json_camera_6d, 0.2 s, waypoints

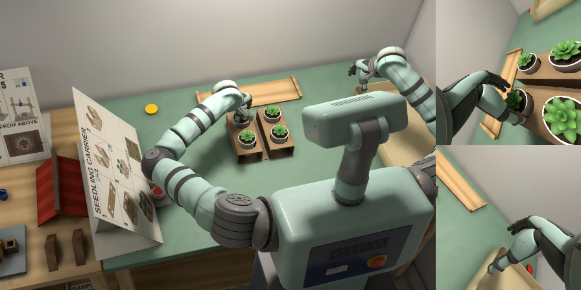R 446 -200 1641, -1 59 81, -29 -77 56, 77, tips 13 -6 105, 18 84 106, 3 84 105. L 78 -99 1643, -1 59 81, -45 72 -53, 63, tips 13 -1 105, 18 -77 106, 3 -76 105. Base. Camera 1363, 1 -59 -81
{"right": {"position": [0.446, -0.200, 1.641], "rotation": [-0.956, 0.231, -0.181, -0.293, -0.774, 0.561], "gripper": 0.077, "thumb": [0.013, -0.006, 0.105], "index": [0.018, 0.084, 0.106], "middle": [0.003, 0.084, 0.105]}, "left": {"position": [0.078, -0.099, 1.643], "rotation": [0.891, 0.375, -0.255, -0.453, 0.718, -0.528], "gripper": 0.063, "thumb": [0.013, -0.001, 0.105], "index": [0.018, -0.077, 0.106], "middle": [0.003, -0.076, 0.105]}, "base": [0.000, 0.000, 0.000]}

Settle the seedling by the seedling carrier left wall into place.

{"right": {"position": [0.446, -0.200, 1.640], "rotation": [-0.956, 0.231, -0.181, -0.293, -0.775, 0.560], "gripper": 0.077, "thumb": [0.013, -0.006, 0.105], "index": [0.018, 0.083, 0.106], "middle": [0.003, 0.085, 0.105]}, "left": {"position": [0.084, -0.099, 1.601], "rotation": [0.890, 0.377, -0.257, -0.456, 0.716, -0.528], "gripper": 0.077, "thumb": [0.013, 0.006, 0.105], "index": [0.018, -0.084, 0.106], "middle": [0.003, -0.084, 0.105]}, "base": [0.000, 0.000, 0.000]}
